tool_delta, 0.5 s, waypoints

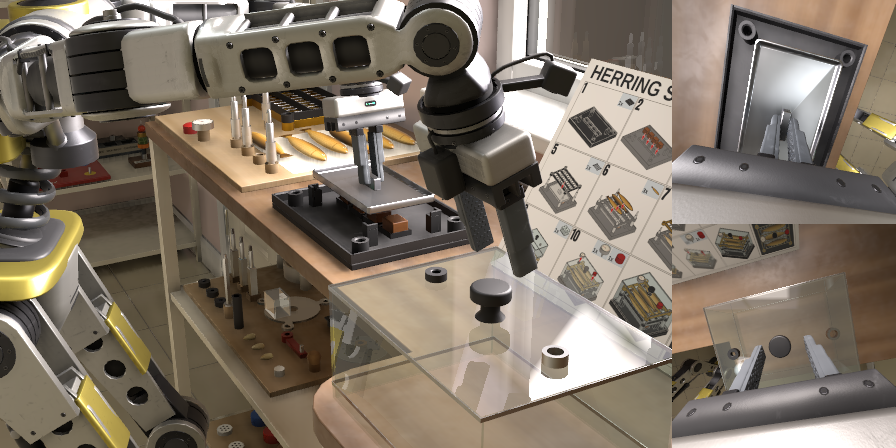R 134 336 783, 27 95 13, 44 0 -90, 55. L 37 462 1360, 8 98 -19, -90 -1 -44, 11. Base. Camera 539, -1 37 93, 100 3 0

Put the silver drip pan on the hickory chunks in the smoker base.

R500500500 L501499506503502501489 B500500500
